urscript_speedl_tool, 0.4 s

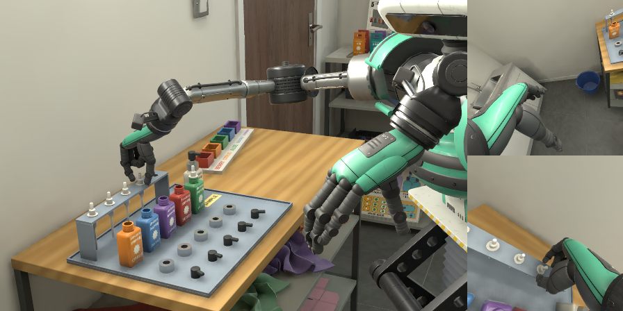R -229 526 1306, 0 100 1, -85 0 52, 15, tips 15 26 124, 15 69 125, 7 43 74, -10 40 66, -22 39 59. L 144 362 697, 0 100 0, 99 0 16, 96, tips 15 12 123, 21 -106 124, 4 -106 125, -13 -107 122, -28 -104 102. Base. Camera 636, -1 34 94, 100 3 0

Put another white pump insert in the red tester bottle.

speedl(in_tool([0.001, 0.000, -0.003, 0.00, 0.00, 0.00]), a=5) # right
rq_move(230) # right
set_thumb([0.000, 0.010, 0.000]) # right
set_index([0.000, -0.012, 0.000]) # right
set_middle([0.000, 0.000, 0.000]) # right
set_ring([0.000, 0.000, 0.000]) # right
set_little([0.000, 0.000, 0.000]) # right
speedl(in_tool([0.000, 0.000, 0.000, 0.00, 0.00, 0.00]), a=5) # left
rq_move(0) # left
set_thumb([0.000, 0.000, 0.000]) # left
set_index([0.000, 0.000, 0.000]) # left
set_middle([0.000, 0.000, 0.000]) # left
set_ring([0.000, 0.000, 0.000]) # left
set_little([0.000, 0.000, 0.000]) # left
set_base([0.000, 0.000, 0.000])
